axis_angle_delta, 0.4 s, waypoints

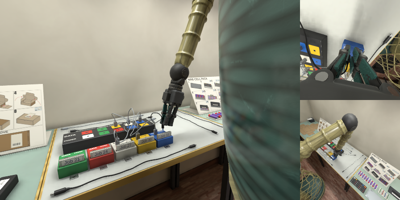R 506 -343 869, 10 27 -96, -94 34 0, 11. Base. Camera 153 178 1096, 65 -74 -20, -75 -66 -2

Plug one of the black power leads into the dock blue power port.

position: 0.0 -0.2 -0.2; rotation: -0.34 0.14 -0.93 0.3; gripper: 0.0
base: 0.0 0.0 0.0
